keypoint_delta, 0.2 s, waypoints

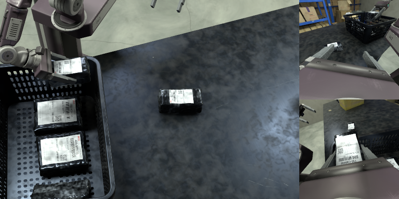R -226 1429 1013, 79 60 14, 19 -1 -98, 79. L 141 1441 1374, -29 38 -88, -88 24 40, 110. Camera 1711, 4 85 53, 100 -5 0

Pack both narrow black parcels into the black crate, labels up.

R479545484509503479490504487 L500500500
